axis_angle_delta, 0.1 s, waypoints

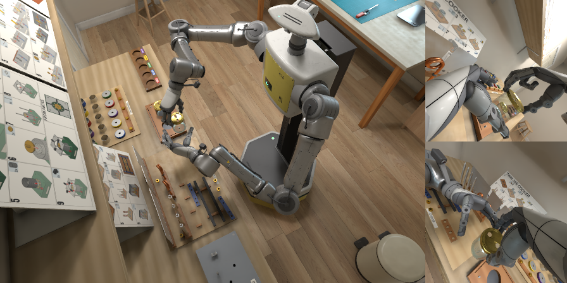R 583 -89 1078, 0 0 -100, 88 48 0, 59, tips 12 13 134, 26 90 135, 7 88 135, -11 47 60. L 597 -38 1046, -26 -96 -9, -97 26 0, 104, tips 9 10 133, 25 -112 135, 6 -113 135, -11 -113 131. Base. Camera 652 682 2061, -14 -50 -85, -91 40 -8

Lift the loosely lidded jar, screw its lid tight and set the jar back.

right position: 0.0 0.1 0.0; gripper: 4.4; thumb: 0.1 2.7 -0.5; index: -0.2 -1.4 -0.1; middle: 0.0 -1.2 -0.2; ring: 0.0 0.0 0.0
left position: 0.0 -0.2 -0.7; rotation: -0.61 0.77 -0.19 0.3; thumb: 0.0 -0.1 0.0; index: 0.0 0.0 0.0; middle: 0.0 0.0 0.0; ring: 0.0 0.0 0.0
base: -0.1 0.1 0.0
